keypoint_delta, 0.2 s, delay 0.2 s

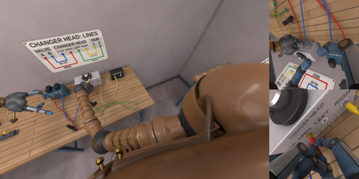R -482 750 556, -29 75 60, 33 66 -67, 0, tips 0 28 137, 11 6 178, 0 -24 92, -12 6 178. L -663 596 321, 39 79 48, -50 61 -61, 26, tips 0 23 163, 146 0 157, 0 -23 163, -141 0 162. Base. Camera 809, 0 81 58, 100 0 0

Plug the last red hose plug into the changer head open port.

R502503499500498502499498503t500507486i485490491m500502511r512494494 L499501501499502496503496502t500501499i500500500m500500500r496500496 B500500500
